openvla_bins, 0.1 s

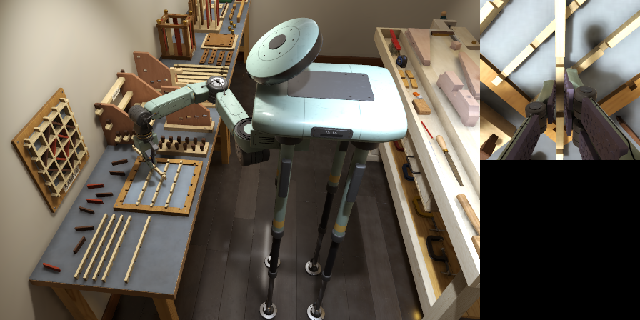R -387 8 1554, 1 73 68, -75 46 -48, 8. Base. Camera 1133, -1 -74 -68

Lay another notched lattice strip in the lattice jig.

120 135 120 128 145 143 1 128 128 128
